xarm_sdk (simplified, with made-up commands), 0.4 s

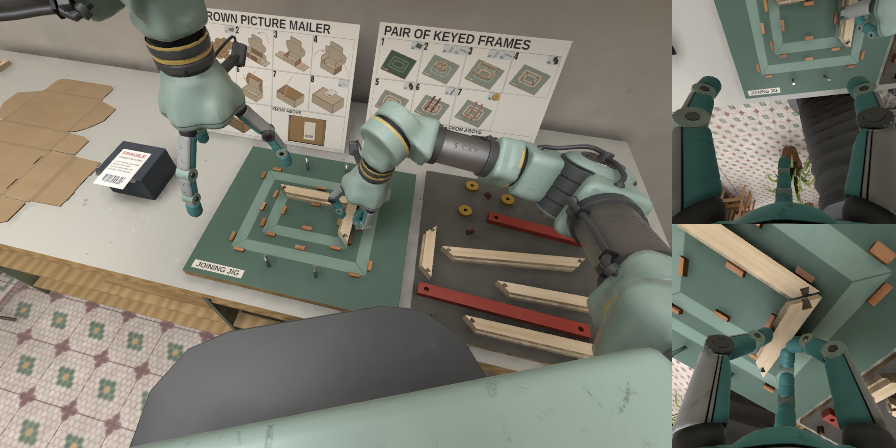R 477 -115 58, 9 19 -98, -39 -90 -21, 11, tips 0 -22 146, 5 8 142, -5 8 142. L 444 86 279, 0 0 -100, 0 -100 0, 142, tips 0 82 147, 71 -41 147, -71 -41 147. Base. Head -10 55. Camera 97 -14 605, 56 -9 -83, -17 -99 0
right.set_servo_cartesian([476.7, -114.6, 58.5, -168.0, -0.3, -23.4])
right.set_gripper_position(68)
right.move_thumb(0.0, -22.3, 145.8)
right.move_index(5.1, 7.9, 142.3)
right.move_middle(-5.2, 7.9, 142.1)
left.set_servo_cartesian([443.6, 85.6, 279.3, -179.9, 0.1, 0.0])
left.set_gripper_position(850)
left.move_thumb(0.0, 82.0, 146.6)
left.move_index(71.1, -41.0, 146.5)
left.move_middle(-71.1, -41.0, 146.5)
base.move(0.0, 0.0, 0.0)
head.move(-9.6, 55.4)

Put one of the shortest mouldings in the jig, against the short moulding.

right.set_servo_cartesian([477.6, -113.6, 45.3, -167.6, -0.3, -23.4])
right.set_gripper_position(108)
right.move_thumb(0.0, 7.6, 128.8)
right.move_index(-18.9, -11.1, 119.3)
right.move_middle(18.7, -11.1, 119.1)
left.set_servo_cartesian([444.4, 86.5, 278.9, -179.9, 0.1, 0.0])
base.move(0.0, -0.1, 0.0)
